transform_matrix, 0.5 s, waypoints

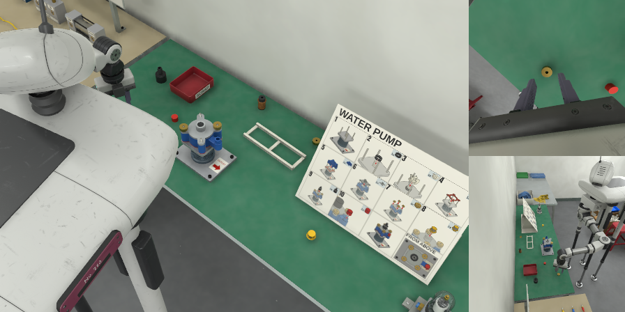R 639 329 59, -1 0 -100, 80 -59 -1, 42. Base. Camera -206 -543 1250, 55 30 -78, 47 -88 -1
matrix: 0.593 0.805 -0.014 0.639 0.805 -0.593 0.002 0.329 -0.007 -0.012 -1.000 0.059; gripper: 0.042
base: 0.000 0.000 0.000

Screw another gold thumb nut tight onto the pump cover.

matrix: 0.594 0.804 -0.014 0.639 0.804 -0.594 0.002 0.329 -0.007 -0.012 -1.000 0.016
